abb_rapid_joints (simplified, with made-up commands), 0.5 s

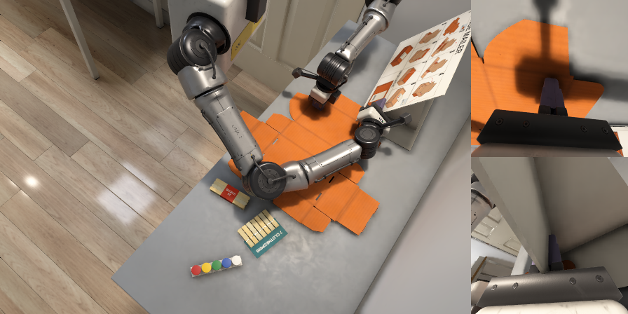R joints 57 26 -70 88 135 -35 135, 542 57 936, 0 99 -12, 85 -6 -52, 3. L joints 84 19 -100 119 79 -82 90, 367 3 878, 0 0 -100, 20 98 0, 0. Torso joints 287. Base. Camera 428 -807 1893, -18 44 -88, 88 47 6
T_ROB_R: MoveAbsJ [56.5,25.8,-70.3,87.7,135.4,-35.1,134.9], v10, fine, tool0;
T_ROB_R: g_MoveTo 2.9;
T_ROB_L: MoveAbsJ [84.0,18.6,-100.2,119.0,79.1,-82.1,90.0], v10, fine, tool0;
T_ROB_L: g_MoveTo 0.0;
Set_torso [286.8];
Set_base [0.0,0.0,0.0];

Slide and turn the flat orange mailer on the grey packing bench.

T_ROB_R: MoveAbsJ [57.8,26.1,-71.7,87.8,135.1,-34.7,136.6], v20, fine, tool0;
T_ROB_R: g_MoveTo 0.0;
T_ROB_L: MoveAbsJ [83.2,18.4,-100.9,118.5,78.0,-81.6,90.0], v10, fine, tool0;
